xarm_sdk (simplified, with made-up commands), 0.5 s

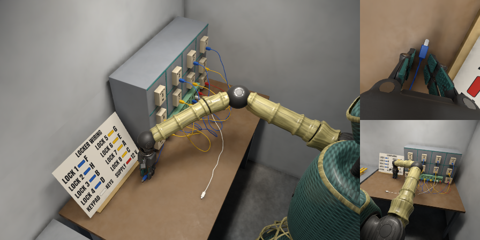R 876 165 22, -1 12 -99, 100 7 0, 32. Base. Camera 295 818 1265, 36 -61 -71, -86 -51 0
arm.set_servo_cartesian([875.7, 165.2, 22.0, 180.0, -7.1, 94.2])
arm.set_gripper_position(242)
base.move(0.0, 0.0, 0.0)

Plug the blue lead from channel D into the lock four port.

arm.set_servo_cartesian([875.9, 165.2, 22.2, 180.0, -7.1, 94.2])
arm.set_gripper_position(0)
base.move(-0.1, 0.0, 0.0)
